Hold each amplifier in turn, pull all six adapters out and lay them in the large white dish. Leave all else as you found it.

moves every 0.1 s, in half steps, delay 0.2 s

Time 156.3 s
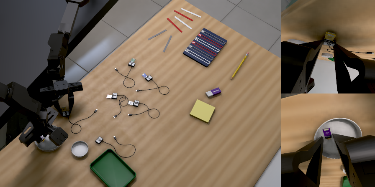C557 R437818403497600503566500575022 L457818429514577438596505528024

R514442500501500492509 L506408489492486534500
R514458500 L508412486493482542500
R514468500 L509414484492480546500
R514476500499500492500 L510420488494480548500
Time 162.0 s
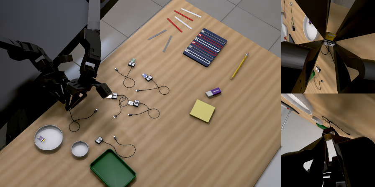C557 R456807432551537423546564562014 L460811430460571442530570565024

R499464553 L569484486493488497500
R501468530507494493500 L551480487
R505470517 L525478490
R507470515
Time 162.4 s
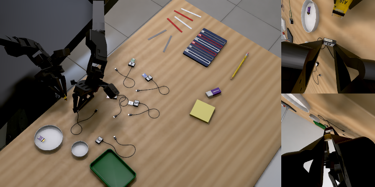C557 R455806438556537426543563564014 L470812430464571440527570566024

hold
hold
hold
R504472499509498494500 L500456486491502493500
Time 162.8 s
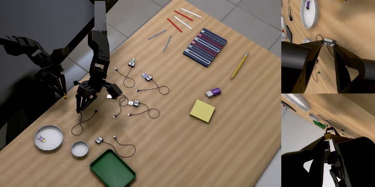C557 R454806438556538426543563565014 L470812430464572440527569567024

R498470486515496495500 L495440483488504488500
R490468465526492496500 L489430484486510476500
R482464444536488498500 L478428488486514468500
R478462431544486498500 L470430489487518460500
R473460426549484500500 L467426487484520454500
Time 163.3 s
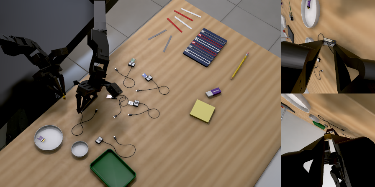C557 R453804435558543431541558570014 L471811429468573440534568565024

R469462426549482502500 L469424485484520452500
R465464427549482502500 L473428484482520452500
R463466427549482502500 L477438486484520452500
R463468429549484502500 L480452487486520452500
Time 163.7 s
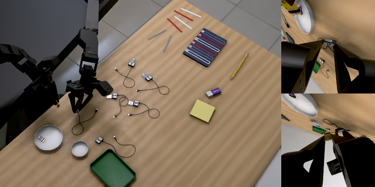C557 R448800422562561451532537587014 L465812429482579442558556559024

R467472439543486503500 L480462489488520453500
R474474454536488500500 L478472490490520453500
R483480473526492498500 L478476490490520453500
L476484492490520453500
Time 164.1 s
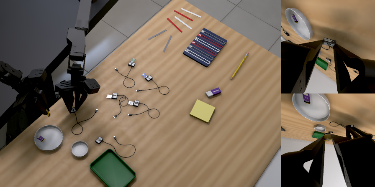C557 R442797412563572470524518595014 L463813430494581442575542551024

L477496496494522452500
L477504498494522452500
L480512499496520456500
L484512499495516462500
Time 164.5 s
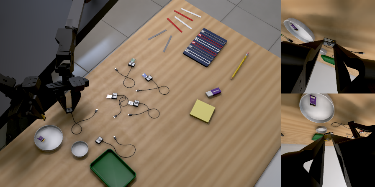C557 R441796410564574478522510597014 L459814429510579439589520540024

L489512496496510474500
L495510493495506485518
L499504492
L501494492
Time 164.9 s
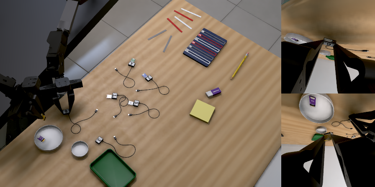C557 R441796410564574478522510597014 L457818430518576438594505534024

hold
L501482492
L500456490492500501500
R504490499 L501428492490500502500
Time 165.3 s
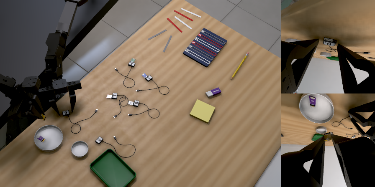C557 R441796410564574478522510597014 L457819430519576438594503533042

R514494498499504494500 L511406496490496502500
R525502494495508493500 L529388503490490502500
R538520485486518490500 L563380509490480504500
R550532481482522489500 L598386515490468504500
R551540481480520487500 L630398522492460503500
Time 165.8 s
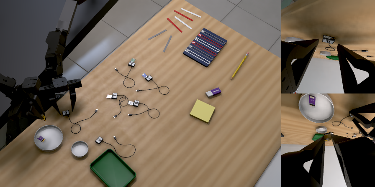C557 R442797409564573475526510596014 L458815431520576438594503535042

R546538484481516487500 L650406525494454503500
R533528490486508490500 L655408526494452501500
R522514498491504493500 L652410524492452501500
L649428529494452501500
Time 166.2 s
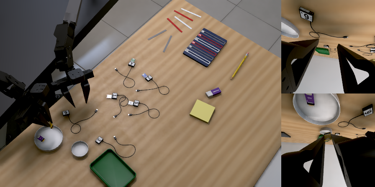C557 R447805405563567460539517590014 L477808436531577445584505554042

R513494504 L646450532496452503500
L644468532498452502500
L641480528498454502500
L620500522500462500500
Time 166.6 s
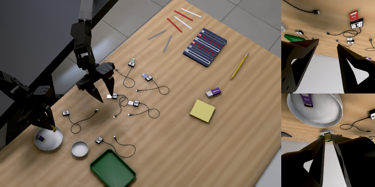C557 R448807405563565458540520590014 L500805442544579457566504575042

L592512516500472500500
L555504503498484498500
hold
L506484489
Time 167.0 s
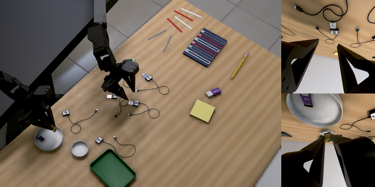C557 R449807405563565458540520590014 L519808446551580468549503587042

hold
hold
hold
hold
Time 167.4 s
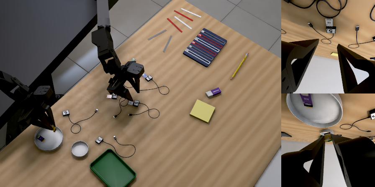C557 R449807405563565458540520590014 L521810446551580469548503588042

R509498503503502495508 L503484491
R506506501505506493500 L505494491493498497500
R502518500511512492500 L510508490491496497500
R499528496514516489500 L516518487489494496500
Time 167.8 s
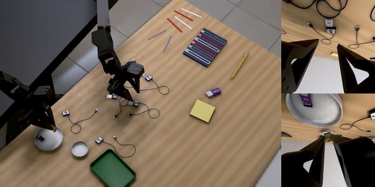C557 R449807405563565458542518589014 L521810446551580469547503588042

R499532496518518489500 L516524487
R497532496516516489500 L518526489493496497500
R499524496513512492500 L516512489
R499516496507508495500 L514498487
